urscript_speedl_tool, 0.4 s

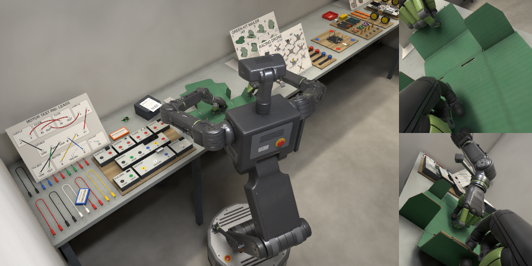R 259 1312 1652, -46 86 -20, -80 -50 -32, 0, tips 17 39 106, 20 53 107, 6 46 63, -10 42 56, -22 42 51. L 77 1368 1578, 2 100 2, -84 3 -54, 5, tips 17 -33 102, 18 -63 104, 7 -43 68, -10 -40 60, -21 -40 54. Base. Camera 2212, -2 69 72, 100 3 0

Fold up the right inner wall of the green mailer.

speedl(in_tool([0.002, 0.049, 0.021, 0.10, 0.00, -0.01]), a=5) # right
rq_move(255) # right
set_thumb([-0.006, -0.023, 0.011]) # right
set_index([-0.003, 0.014, 0.010]) # right
set_middle([0.000, 0.000, 0.000]) # right
set_ring([0.001, 0.002, 0.001]) # right
set_little([0.000, 0.000, 0.000]) # right
speedl(in_tool([0.000, 0.000, 0.000, 0.00, 0.00, 0.00]), a=5) # left
rq_move(232) # left
set_thumb([-0.002, 0.006, 0.003]) # left
set_index([-0.002, -0.009, 0.002]) # left
set_middle([0.000, -0.003, -0.001]) # left
set_ring([-0.002, -0.003, 0.000]) # left
set_little([-0.003, -0.001, 0.000]) # left
set_base([0.000, 0.000, 0.000])
